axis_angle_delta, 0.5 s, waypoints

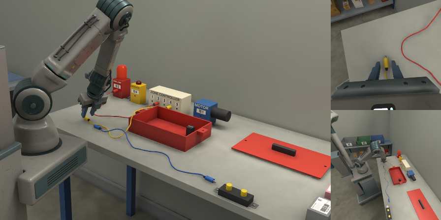R 464 58 836, 25 44 -86, 87 -49 0, 31. Base. Camera -874 -802 1470, 87 33 -36, 37 -93 5

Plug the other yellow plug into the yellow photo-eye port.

position: 0.1 0.1 -2.0; rotation: -0.38 0.02 0.93 0.2
base: 0.0 0.0 0.0
